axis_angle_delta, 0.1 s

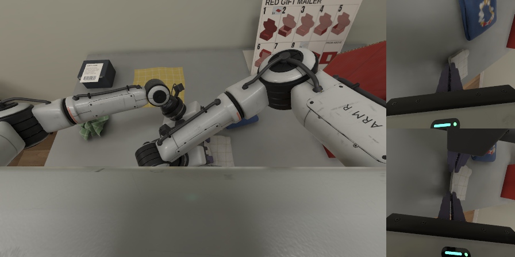R 292 -53 32, 24 -54 -80, 4 -82 57, 4. L 373 -47 33, -17 -56 -81, 5 -83 56, 3. Base. Head 0 62. Camera 134 0 566, 47 0 -88, 0 -100 0

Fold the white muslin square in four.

right position: -0.1 0.8 -0.6; rotation: -0.95 0.00 0.32 1.6; gripper: 0.6
left position: 0.0 0.8 -0.6; rotation: -0.99 0.12 -0.01 1.5; gripper: 0.0
base: 0.0 0.0 0.0
head: -0.1 -0.1
